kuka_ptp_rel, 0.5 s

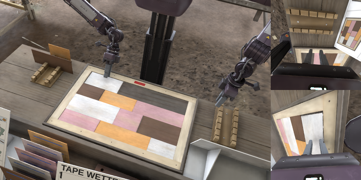R joints 57 55 -133 123 26 -63 1, 312 -175 30, 53 0 -85, -85 1 -53, 24. L joints 98 88 -118 110 -62 1 20, 383 387 148, 9 -17 -98, 100 -1 9, 24. Torso joints 859. Base. Camera 1226 204 979, -67 -16 -73, -32 94 9

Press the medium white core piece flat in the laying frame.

R: PTP_REL {A1 -4.79, A2 3.27, A3 5.50, A4 -1.37, A5 -0.70, A6 3.19, A7 -3.10}
L: PTP_REL {A1 -0.01, A2 -0.05, A3 0.00, A4 0.05, A5 0.01, A6 -0.05, A7 0.09}
